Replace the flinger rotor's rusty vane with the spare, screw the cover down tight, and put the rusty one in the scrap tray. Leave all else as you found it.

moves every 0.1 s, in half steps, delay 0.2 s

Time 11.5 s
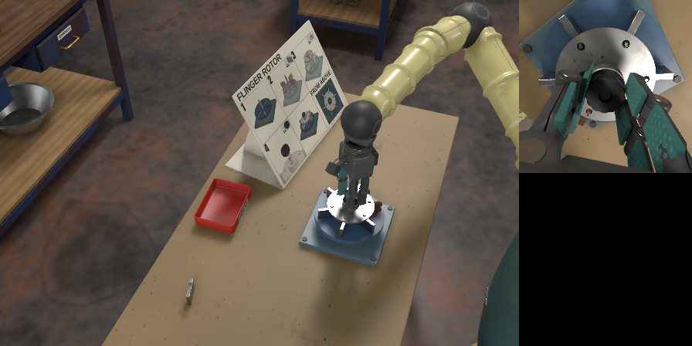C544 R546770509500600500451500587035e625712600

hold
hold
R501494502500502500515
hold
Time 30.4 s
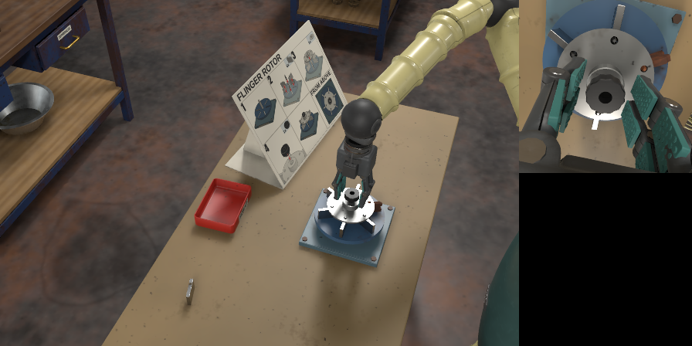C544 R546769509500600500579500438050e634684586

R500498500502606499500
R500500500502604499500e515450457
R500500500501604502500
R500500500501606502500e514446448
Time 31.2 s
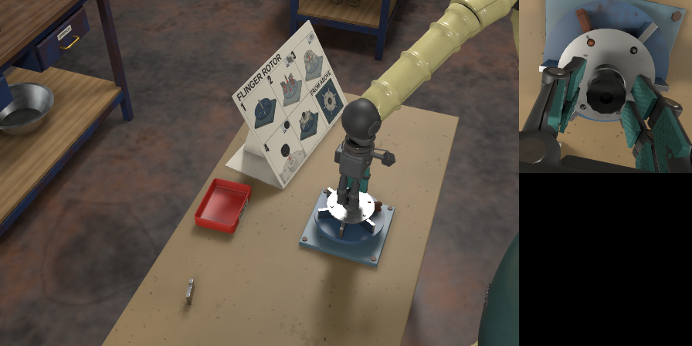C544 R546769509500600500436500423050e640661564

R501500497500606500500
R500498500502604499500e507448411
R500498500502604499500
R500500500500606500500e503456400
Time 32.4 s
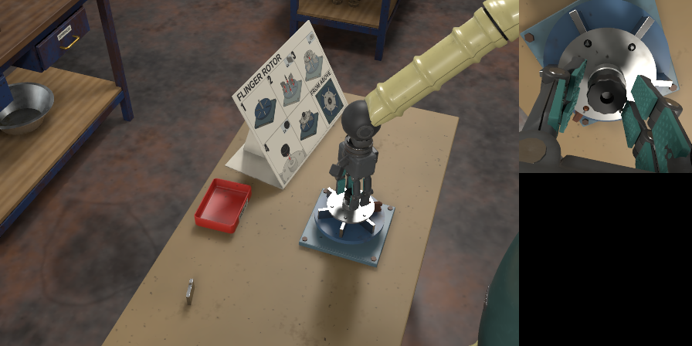C544 R547769509499600500456500590050e641638514

R500498500500500500460
R502500499500500500465
R502500499502492499500
R502498499499456498500
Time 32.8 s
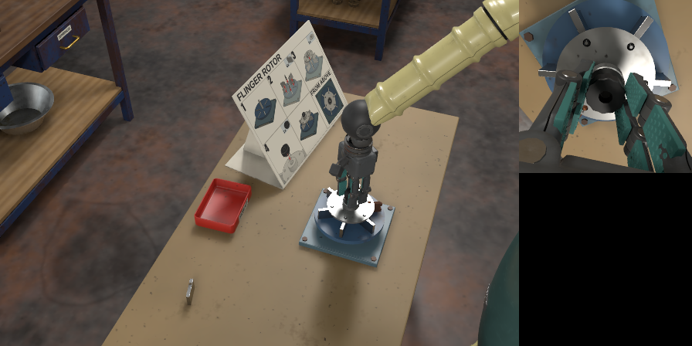C544 R546769509499600500455500589035e641638514

R502498499499416498500e505524594
R502498499500396500500
R502498499497392499500e503542618
R502498499497392499500e499548620
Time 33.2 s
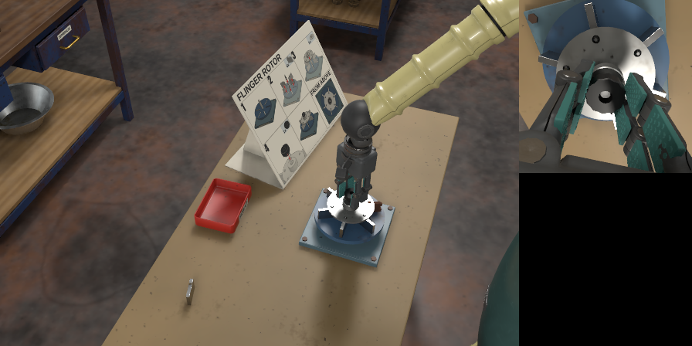C544 R546769509500600500423500564034e642642529

R502496499497392499500e498554614
R502496499499392498500e496558606
R502496499497392499500
R502496499497392499500e490560591
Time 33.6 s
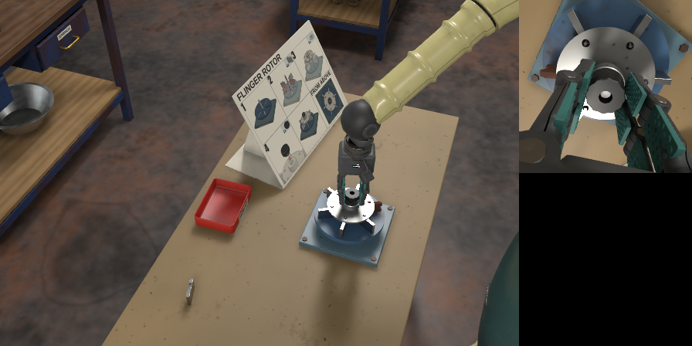C544 R546769509500600501401500488034e642652552

R502496499499392498500e487562583
R502496499499394498500
R502494499499394498500e487562567
R502494499499394498500
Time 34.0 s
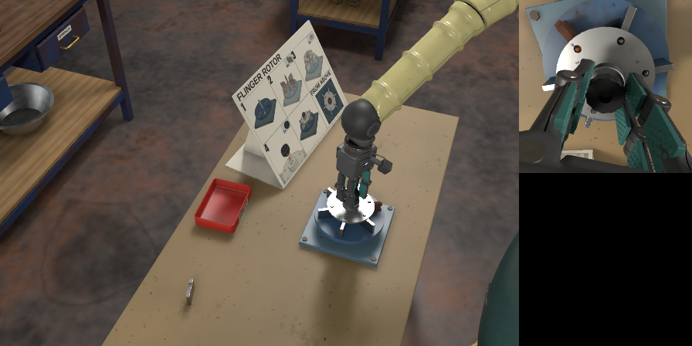C544 R546769509499600500440500420034e639665569

R503494501499394498500e485558555
R503494501499392498500
R503494501499392498500e486554545
R503494501500394500500
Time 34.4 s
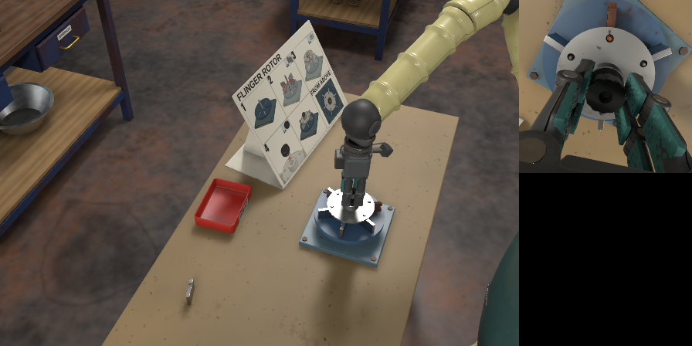C544 R546769509499600500515500401034e636677581

R503492501500394500500e486550536
R501492502500392500500e485550534
R501492502500392500500e488544528
R501492502500394500500e488542523
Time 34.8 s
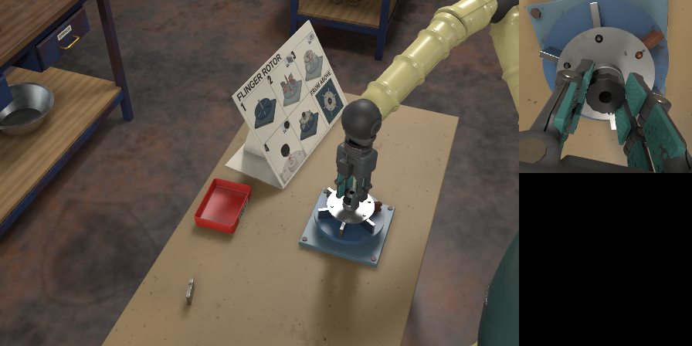C544 R546769509500600500582500442034e633688589

R501492502500394500500e488542523
R501492502500394500500e489538520
R501490502500394500500e489536518
R501490502500394500500e489536518
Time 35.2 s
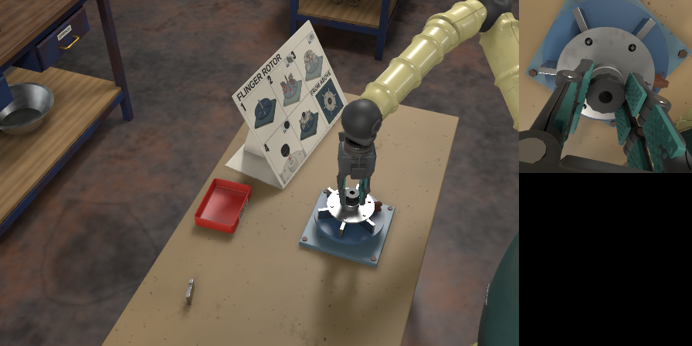C544 R546769509500600500598500519034e630697594

R501490502500392500500e488534516
R501490502500392500500e489532513
R501490502500394500500e489534513
R501490502500394500500e490530510
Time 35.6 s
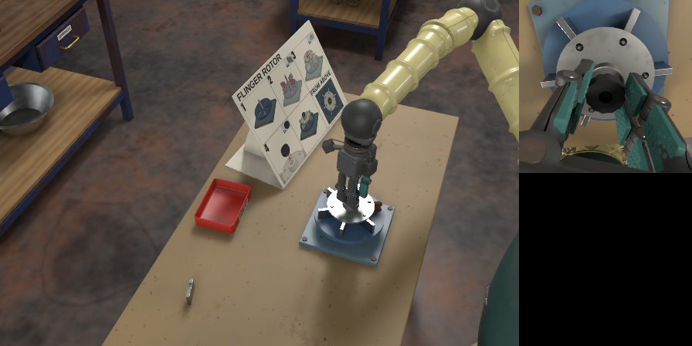C544 R546769509500600500554500584034e628705597

R501490502500394500500e490528510
R500488500500394500500e490530510
R500492500500400500500e489528509
R500500500500438500500
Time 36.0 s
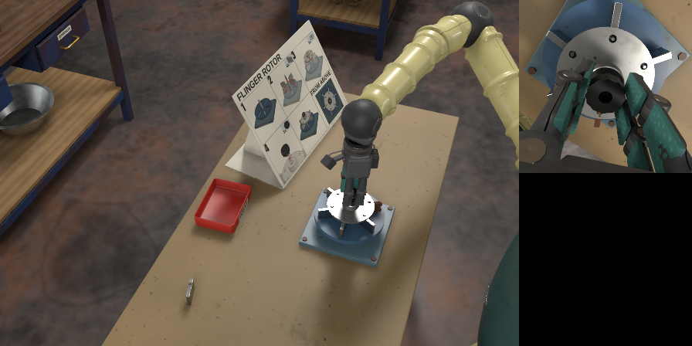C544 R546768509500600500478500598034e625712600

R500500500500478500500
hold
hold
R499494498500500500505
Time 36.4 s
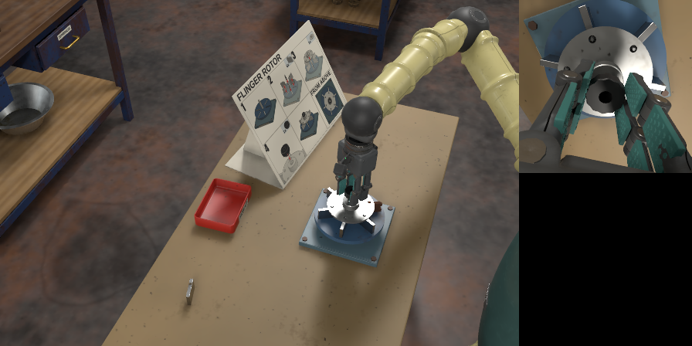C544 R546767509500600500443500582034e625714601

R499486498
R499482498
R499482498
R499482498
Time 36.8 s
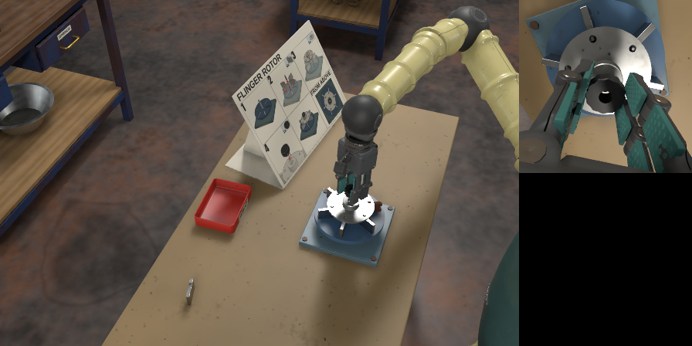C544 R546765509500600500443500582035e625713600

R499484498
hold
R502496499
hold
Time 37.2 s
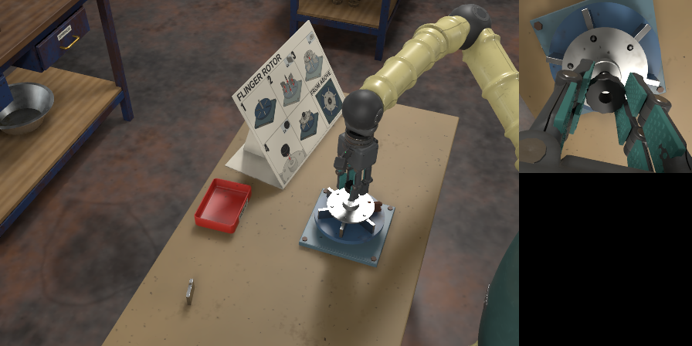C544 R546762509500600500443500582035e625711600

hold
R498484522502502499500
R496472546
R497482568500504500500e541522523
R497502584500506500500e546534529
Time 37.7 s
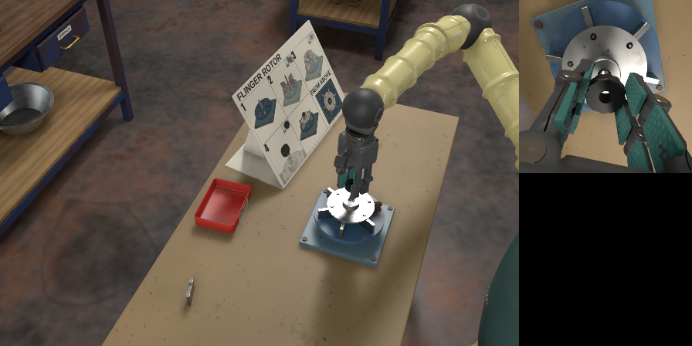C544 R546760512500600500444500583035e628711601

R496520590500508500500e549538530
R496530585500508500500e544536525
R497542580502508499500e542538525
R497550575503508501500e538540522
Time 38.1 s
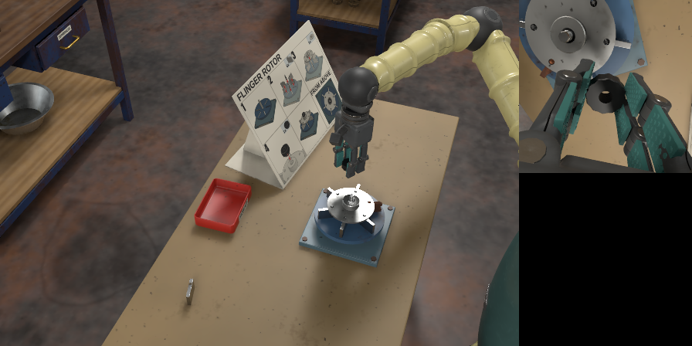C544 R545761530500600499447501585035e639720607

R497560568503506501500
R499568558500506500500
R498576545500508500500
R499582535501508502500
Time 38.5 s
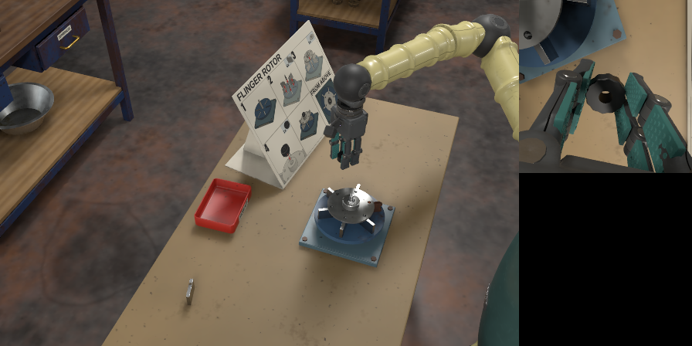C544 R545773546500600500452500588035e646728611

R498580522e510536510
R500568509500502500500e502532508
R501550502
R500530500
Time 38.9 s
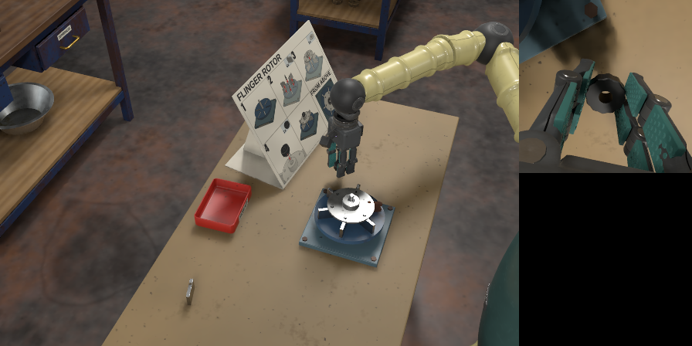C544 R545791553500600499456500590035e648735614

R501512497
hold
R500502500
hold
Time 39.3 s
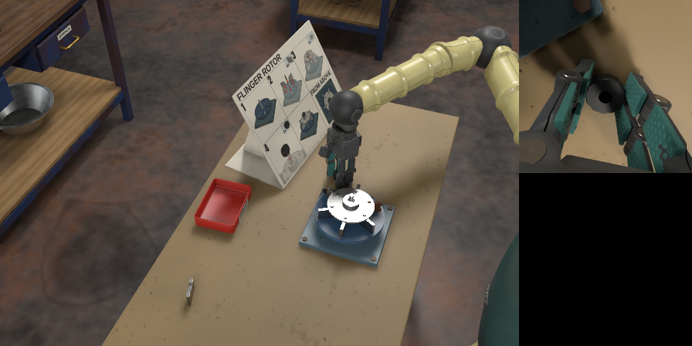C544 R545796553500600500456500590035e648737614

R500502500500500500521
hold
hold
hold
R499492498
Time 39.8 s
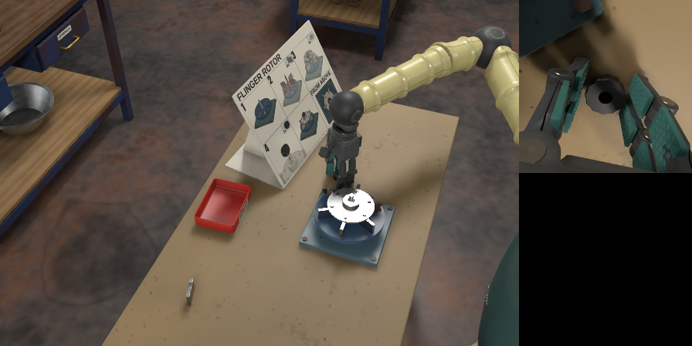C544 R545797553500600499456501590056e649737614

R499470498
R499440498
R500408488500504500500e498468492
R500392472502506499503e489458488
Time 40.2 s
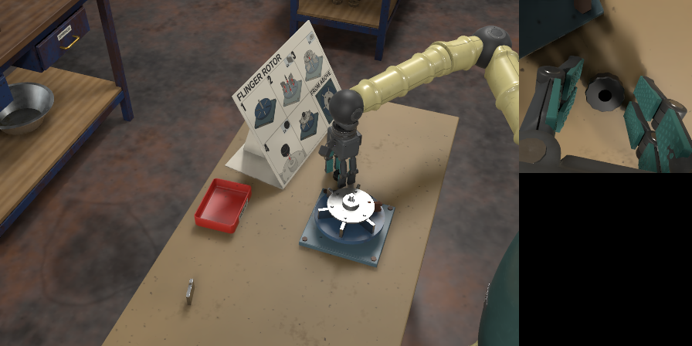C544 R545793553500600499456501590056e649734613

R501394444502508499500e471450482
R502404418502510499503e462444478
R504426399500510500500e451442470
R506446386500508500500e441444465
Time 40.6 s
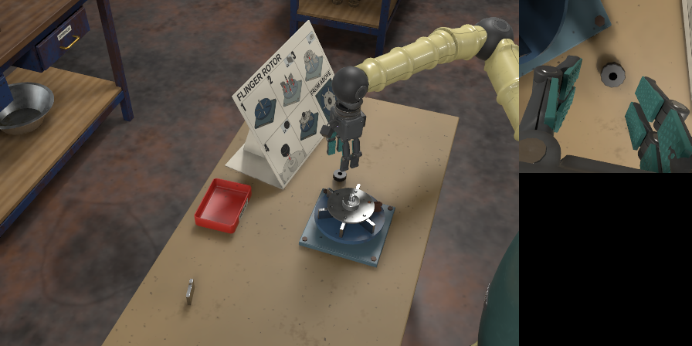C544 R545770545500600500461500592060e644724610

R504468378499508498500e435448463
R505490380499510498500e434454461
R504512406500508500500e446472471
R504528438498504501505
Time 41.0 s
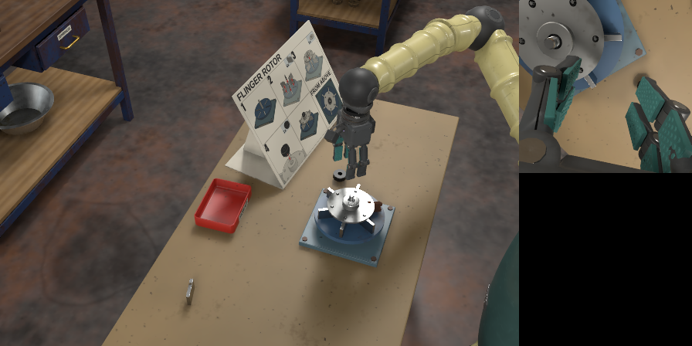C544 R546760520500600500467500594060e631712602

R502524471497502499500
hold
R499500498498500501497
hold
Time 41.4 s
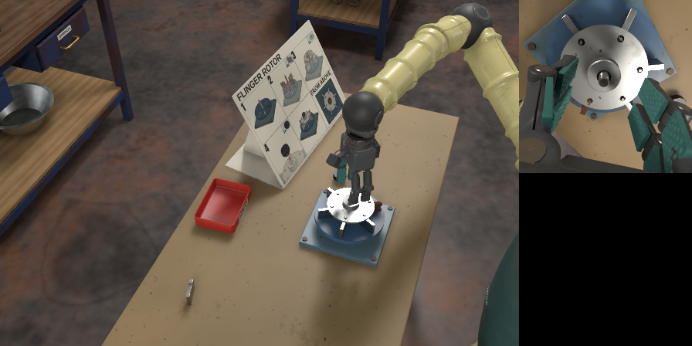C544 R547764509500600501470499596065e625711599

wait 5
R499500498
hold
hold
hold
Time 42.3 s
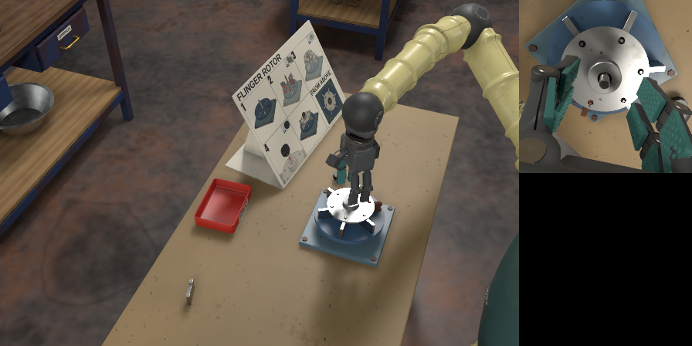C544 R546764509500600500470500595062e625711600

R499522498
R499546498
R499550498
R501538497
R502520499500500500500
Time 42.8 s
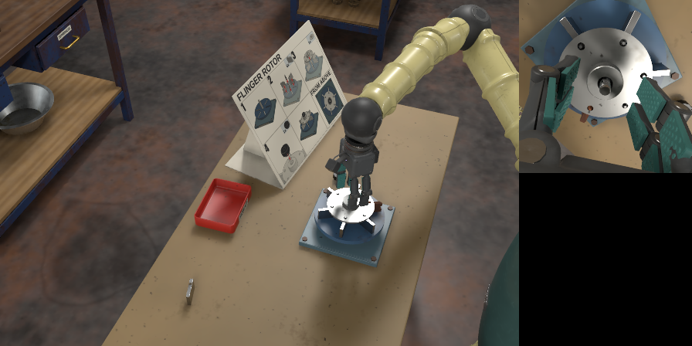C544 R546771509500600500470500596062e624713600

R500506500
hold
hold
R499500498500500500460
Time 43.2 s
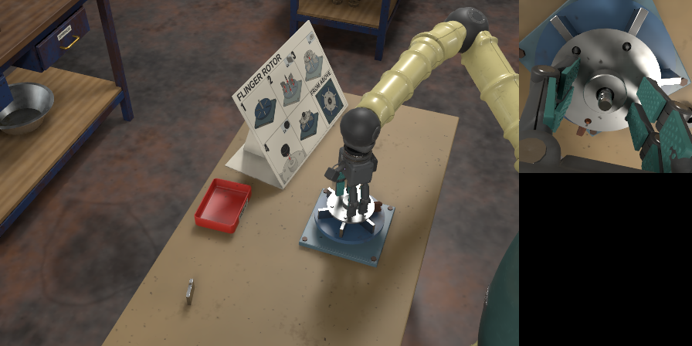C544 R546775509500600500470500596062e624714600

R500500500500500500460
R500500500500500500460
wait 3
R502500499500500500460
R502500499500500500460
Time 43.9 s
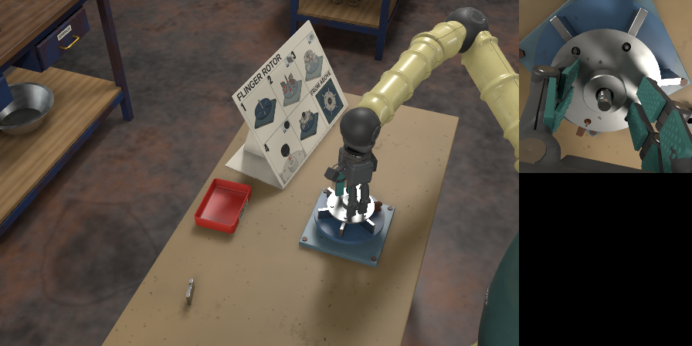C544 R546775509500600500470500596048e624714600

hold
hold
R499494498
R499486498e497500499
R500472500e501494497
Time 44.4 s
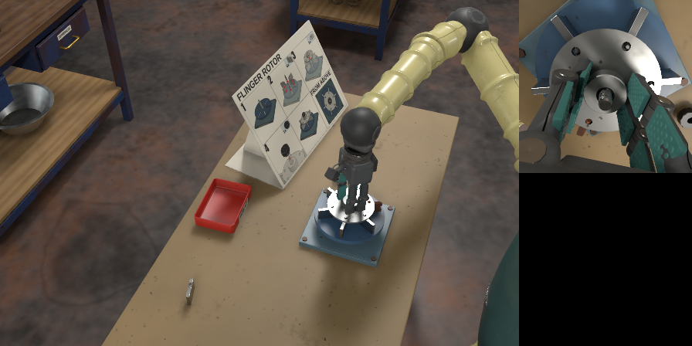C544 R546775509500600500470500596039e624714600

R500458500e504486495
R500450500e505482493
R499456498e503484494
R499470498
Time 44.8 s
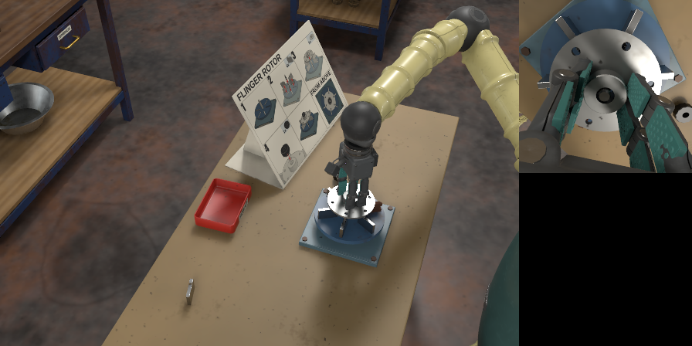C544 R546768509500600500470500596039e625712600

hold
R502496499
R500498500
hold
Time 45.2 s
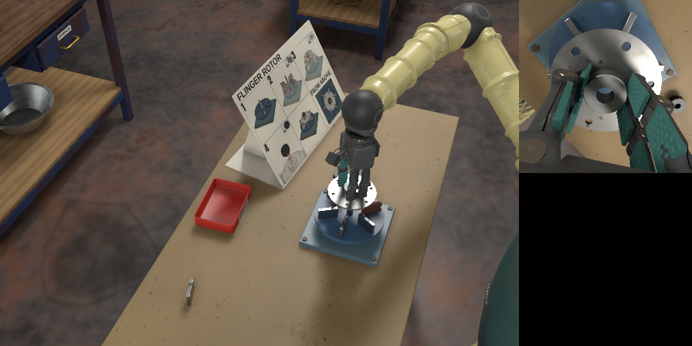C544 R546763509500600500470500596039e625710599

R510496513
R530494540
R552494572
R568498595e607546547
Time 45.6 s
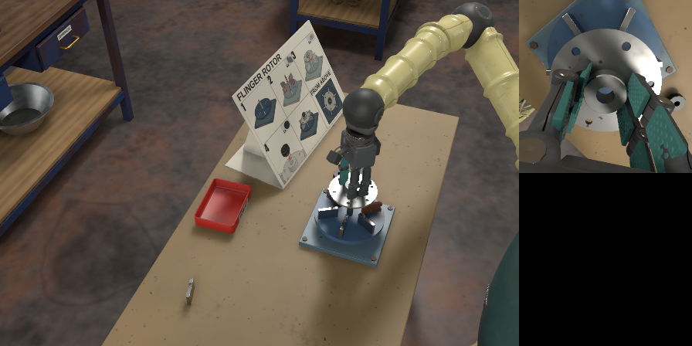C544 R549762513500600500470500596039e630711602

R573512604e615562548
R573528604e616572542
R567554593
R555582577
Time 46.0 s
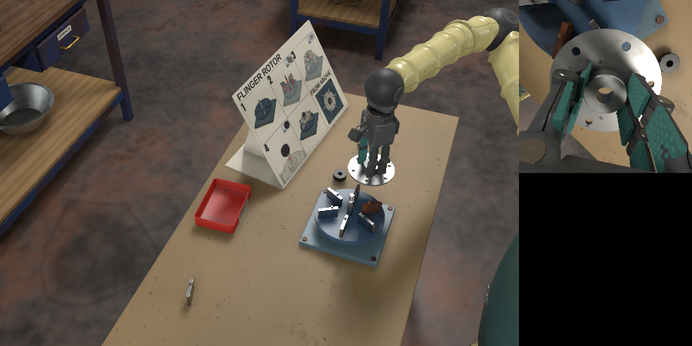C544 R564765534499600499470501596039e655724612

R537600553
R518610524
R507596505
R502568499502500499500
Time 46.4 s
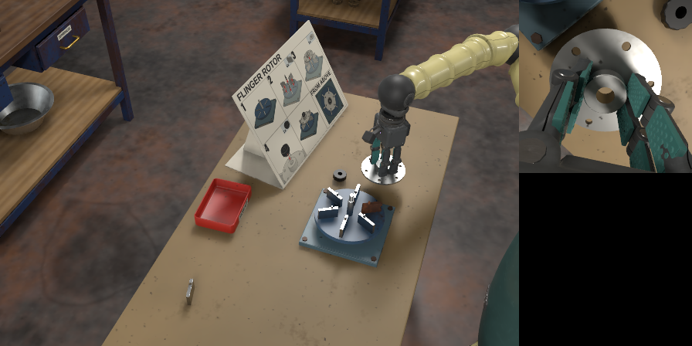C544 R573786546500600499470501595039e670738616

R502536499
hold
R499502498
hold
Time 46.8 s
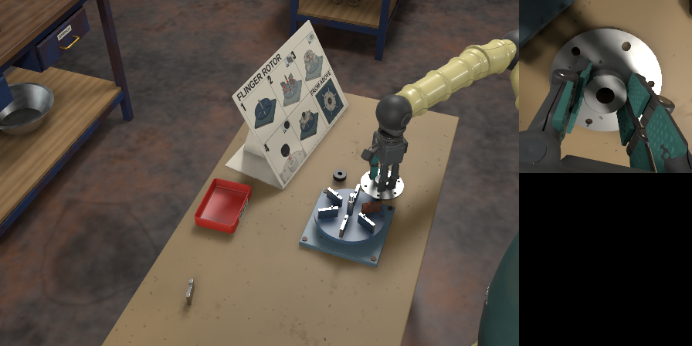C544 R573795546500600500470500596039e671741616

hold
hold
R500500500500500500521
hold
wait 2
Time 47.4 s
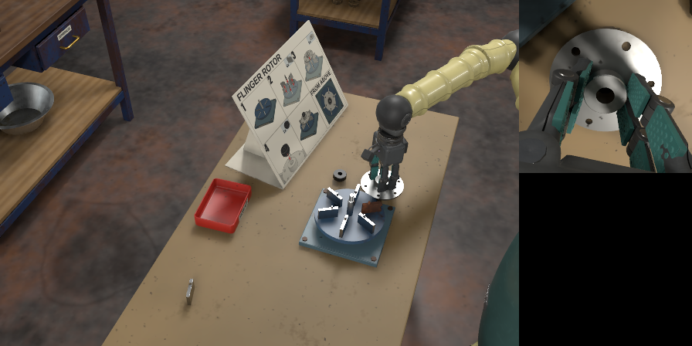C544 R573795546500600500470500596049e671741616

R499494498
R499474498e498502501
R498450497500502500495e497490499
R496426489500504500500e488472495
